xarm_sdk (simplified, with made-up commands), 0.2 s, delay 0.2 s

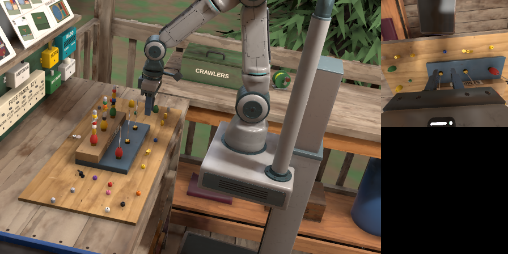R 398 85 132, 0 1 -100, -9 100 1, 30. Base. Camera 0 1448 865, 16 -86 -48, -96 -25 14
arm.set_servo_cartesian([398.0, 84.5, 132.0, 179.6, -0.1, -174.7])
arm.set_gripper_position(235)
base.move(0.0, 0.0, 0.0)

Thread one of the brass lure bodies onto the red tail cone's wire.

arm.set_servo_cartesian([383.3, -3.8, 84.4, 179.9, -0.2, -174.7])
